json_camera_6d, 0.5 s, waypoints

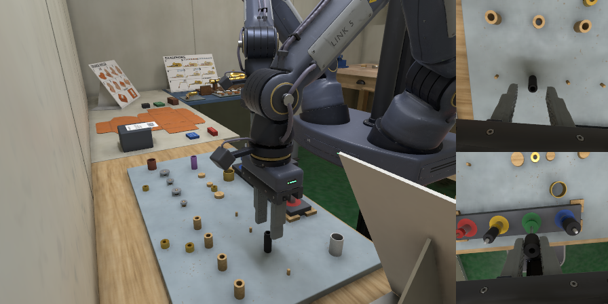R 78 -35 713, 3 93 37, -42 -32 85, 20. L 70 124 491, 3 93 37, -43 -32 84, 38. Base. Camera 1174, -3 -93 -37
{"right": {"position": [0.078, -0.035, 0.713], "rotation": [-0.905, 0.184, -0.384, -0.424, -0.325, 0.845], "gripper": 0.020}, "left": {"position": [0.070, 0.124, 0.491], "rotation": [-0.903, 0.185, -0.388, -0.428, -0.321, 0.845], "gripper": 0.038}, "base": [0.000, 0.000, 0.000]}

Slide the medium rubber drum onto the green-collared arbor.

{"right": {"position": [0.079, -0.017, 0.719], "rotation": [-0.905, 0.184, -0.384, -0.424, -0.325, 0.845], "gripper": 0.017}, "left": {"position": [0.071, 0.153, 0.504], "rotation": [-0.903, 0.185, -0.388, -0.429, -0.321, 0.845], "gripper": 0.026}, "base": [0.000, 0.000, 0.000]}
